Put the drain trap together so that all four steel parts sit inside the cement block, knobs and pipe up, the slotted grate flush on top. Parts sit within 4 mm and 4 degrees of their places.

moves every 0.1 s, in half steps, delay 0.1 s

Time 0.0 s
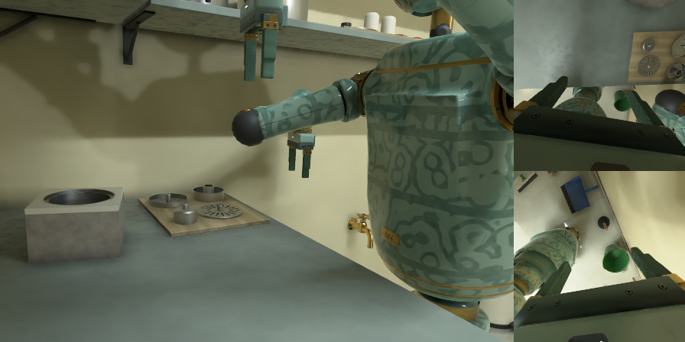C511 R533557546499600500475499597110e495518487 L499493419501600500475500597110e536451359

hold
L502500499 B500500504
B500500514
R502498499 B500500528
B500500542
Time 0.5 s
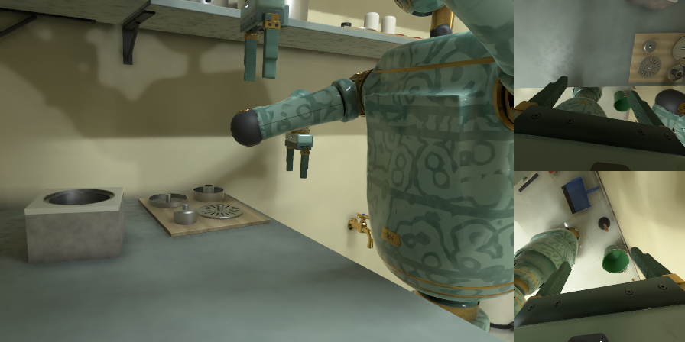C511 R530558544499600500473499596110e495518485 L499493417501600500472500596110e538451358

B500500554
B500500564
B500500572
B500500576
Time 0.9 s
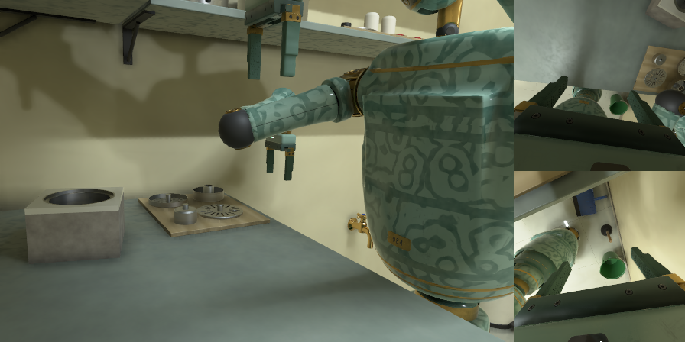C511 R512557528499600500455499589110e488517462 L505493397501600500455500589110e555451346

B500500578
B500500576
L501498502 B500500572
B500500565
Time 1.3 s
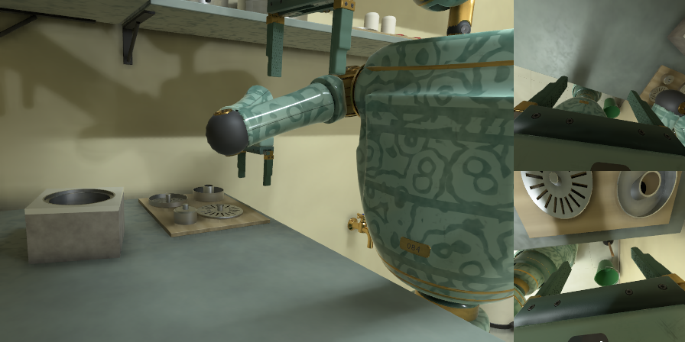C511 R496557508499600500438499579110e485517442 L515493378501600501438500579110e572451339

B500500556
B500500543
B500500530
B500500516
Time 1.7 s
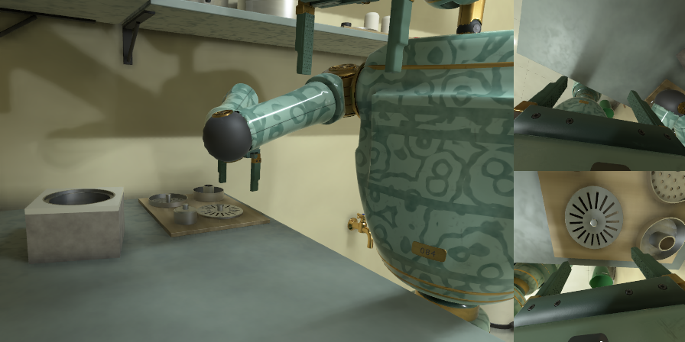C511 R487557489499600500427499568110e487518420 L526493364501600501426500568110e590451334

hold
hold
hold
hold
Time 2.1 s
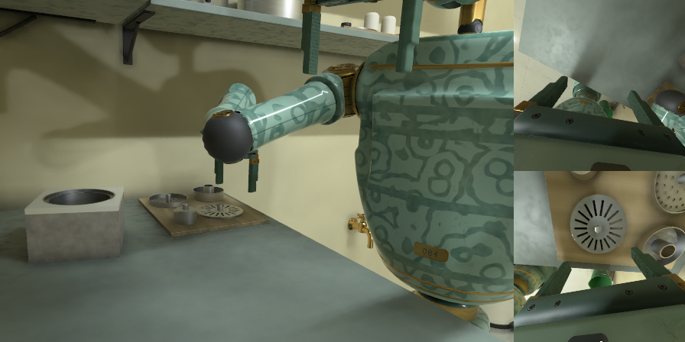C511 R486557489499600500426499567110e487517419 L527493364501600501426500567110e591451334

R499498503500500500460
R488494517500496500460
R476490537500492500460
R462486557500490500477
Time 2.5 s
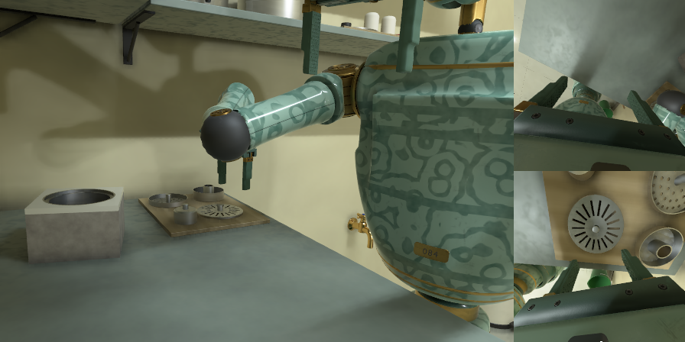C511 R485557491499600500425499566068e486517420 L527493364501600501426500567110e591451334

R450484570500490500500
R443482578500490500500
R443486578500490500500
R449496573501488502500
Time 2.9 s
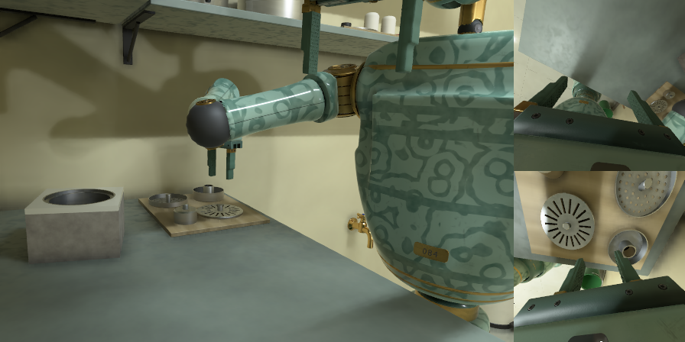C511 R474554505500600499420500560054e477513433 L527493364501600501426500567110e591451334

R458508559501488502500
R472522539503490501500
R486528521503492501500
R495520507501494502500
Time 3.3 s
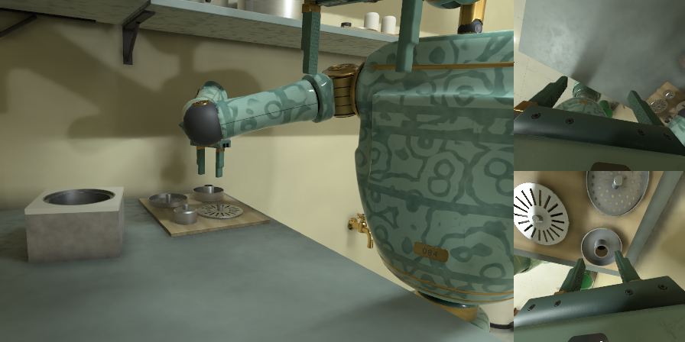C511 R466557516500600500415500553054e473515446 L527493364501600501426500567110e591451334

hold
hold
hold
R500514500
R499530498
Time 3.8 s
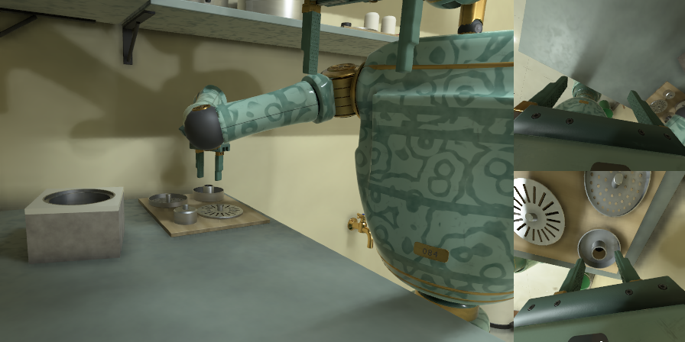C511 R466558516500600500415500552054e473516446 L527493364501600501426500567110e591451334

R499538498
R499536498
R500524500
R500514500
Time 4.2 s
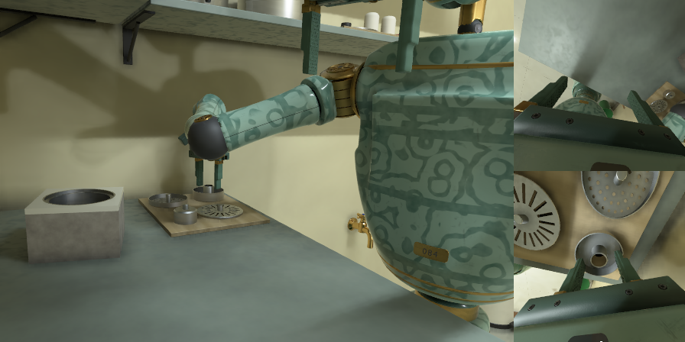C511 R465566515500600500415500552054e476523446 L527493364501600501426500567110e591451334

R500506500
hold
R503500501
R503500501500500500460
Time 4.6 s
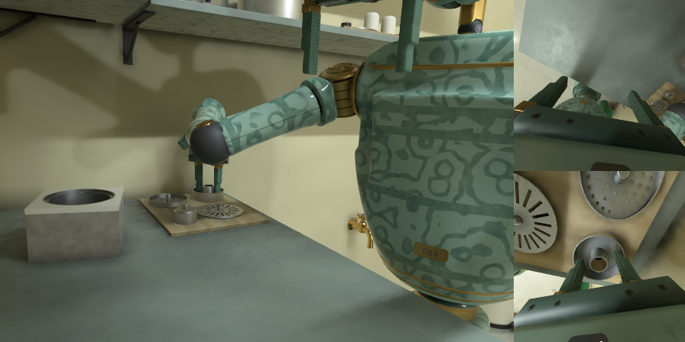C511 R465567515500600500415500552054e476524446 L527493364501600501426500567110e591451334

R501500502500500500460
R500498500500500500460
hold
hold
hold
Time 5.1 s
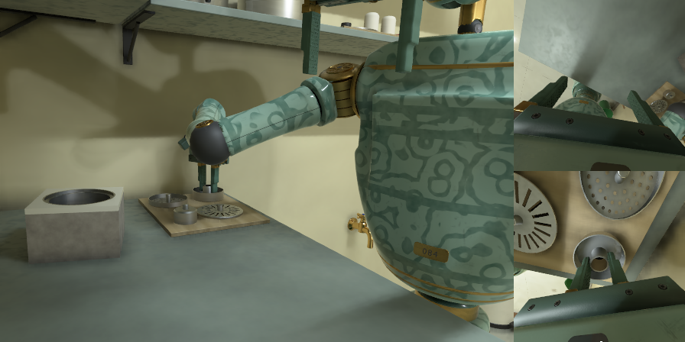C511 R465567515500600500415500552031e476524446 L527493364501600501426500567110e591451334

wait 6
R501472497500496500500
R497444490500492500500
R486424473500490500500
R474420453500488500500
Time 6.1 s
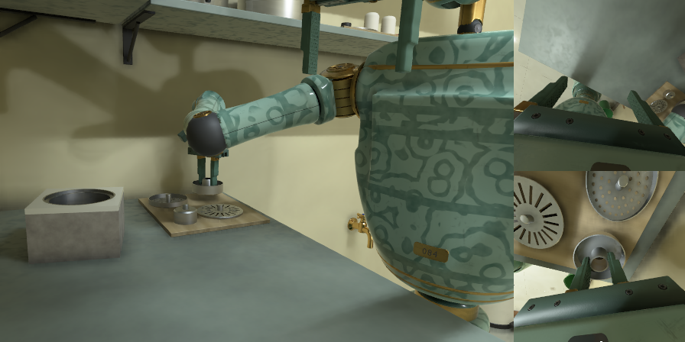C511 R464558513500600500412500548031e474516443 L527493364501600501426500567110e591451334

R459430431500488500500
R451448415500490500500
R446468406500490500500
R442478404500488500500
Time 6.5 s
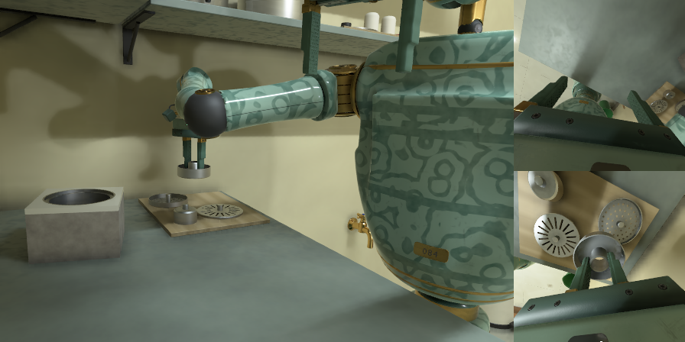C511 R455546496500600501409500541031e477508430 L527493364501600501426500567110e591451334

R442482402498488501500
R442482402498488501500
R442482404498490501500
R442482404498490501500
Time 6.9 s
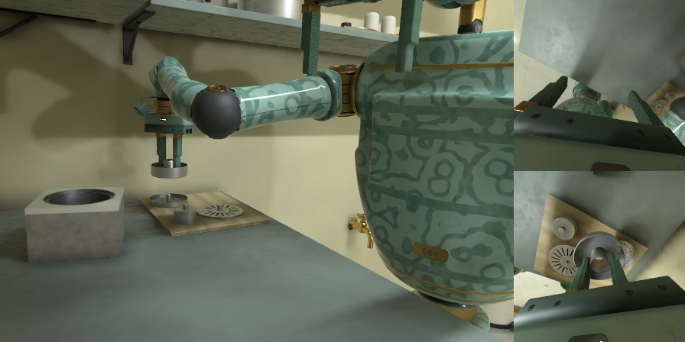C511 R443543476500600500406500534031e483507420 L527493364501600501426500567110e591451334

R442482402498488501500
R442482404501488502500
R441482404501490502500
R441484404498490501500
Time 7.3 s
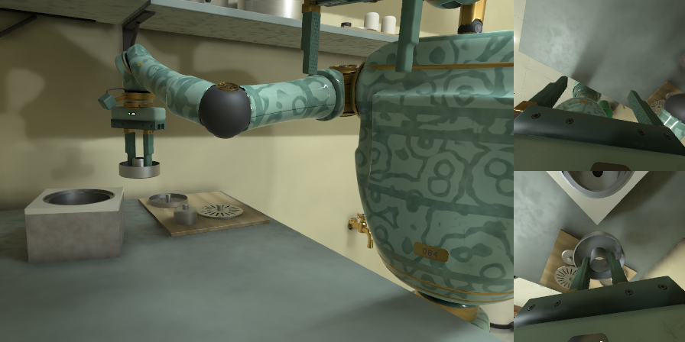C511 R432540457500600501404500527031e486506416 L527493364501600501426500567110e591451334

R440482403498490501500
R442484404499488503500e493482504
R446488411499488503500
R451496420497488504500
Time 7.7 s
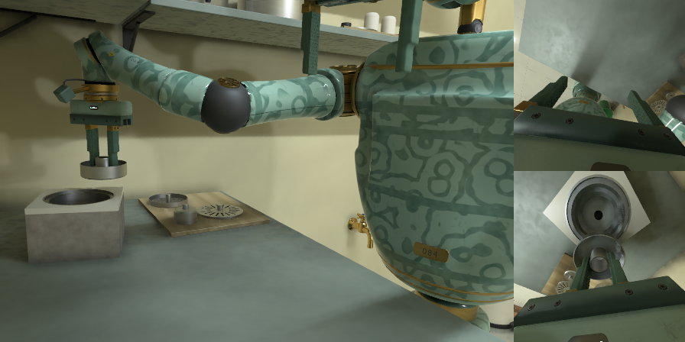C511 R419537435500600501402500518031e485503416 L527493364501600501426500567110e591451334

R466512446496490502500
R481526471498490501500
R493520490
hold
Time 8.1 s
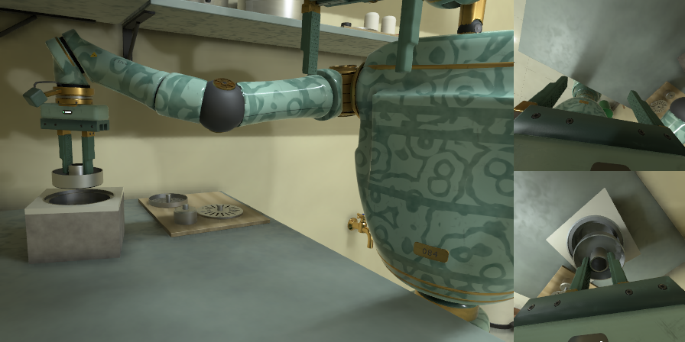C511 R414540426500600501401500511031e483504419 L527493364501600501426500567110e591451334

hold
hold
hold
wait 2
R499498503
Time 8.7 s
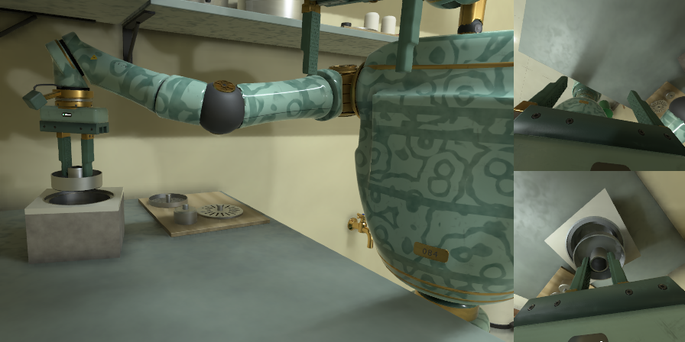C511 R414541426500600500401500511031e483505419 L527493364501600501426500567110e591451334

hold
hold
hold
R510498493
